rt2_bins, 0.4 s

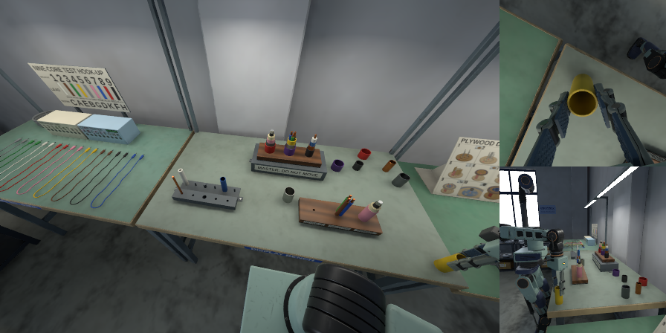R 255 -510 937, 0 0 -100, -67 74 0, 39. Base. Head 10 48. Camera -2 149 1553, 66 12 -74, 17 -98 0

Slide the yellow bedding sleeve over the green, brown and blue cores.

0 134 143 155 128 128 128 198 128 128 128 128 128
